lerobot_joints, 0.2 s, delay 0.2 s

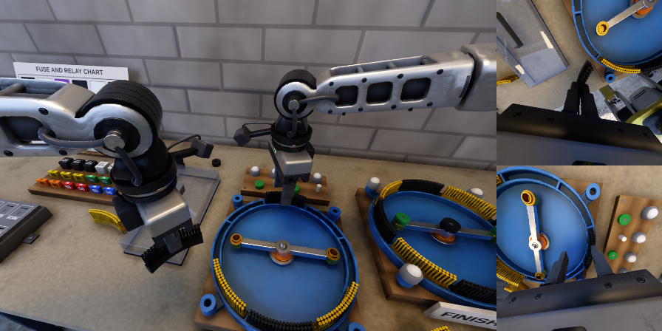R joints 108 40 -109 107 -79 79 -23, 422 -153 118, 0 0 -100, 100 -4 0, 43. L joints 106 29 -99 120 -78 83 25, 333 63 141, 0 1 -100, -90 -43 0, 8. Torso joints 410. Base. Camera 124 -17 444, 76 -16 -63, -20 -98 0
{"right_j1.pos": 107.5, "right_j2.pos": 40.1, "right_j3.pos": -109.2, "right_j4.pos": 107.4, "right_j5.pos": -79.3, "right_j6.pos": 78.7, "right_j7.pos": -23.5, "right_grip.pos": 39, "left_j1.pos": 105.8, "left_j2.pos": 28.6, "left_j3.pos": -98.6, "left_j4.pos": 119.9, "left_j5.pos": -78.1, "left_j6.pos": 82.9, "left_j7.pos": 25.2, "left_grip.pos": 7, "t1.pos": 409.5, "forward.pos": 0.0, "left.pos": 0.0, "turn_left.pos": 0.0}

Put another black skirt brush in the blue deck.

{"right_j1.pos": 100.8, "right_j2.pos": 30.7, "right_j3.pos": -106.0, "right_j4.pos": 73.4, "right_j5.pos": -78.1, "right_j6.pos": 82.5, "right_j7.pos": -71.7, "right_grip.pos": 39, "left_j1.pos": 105.9, "left_j2.pos": 15.3, "left_j3.pos": -99.9, "left_j4.pos": 103.9, "left_j5.pos": -76.4, "left_j6.pos": 81.1, "left_j7.pos": 61.6, "left_grip.pos": 0, "t1.pos": 410.3, "forward.pos": -0.1, "left.pos": 0.0, "turn_left.pos": 0.0}
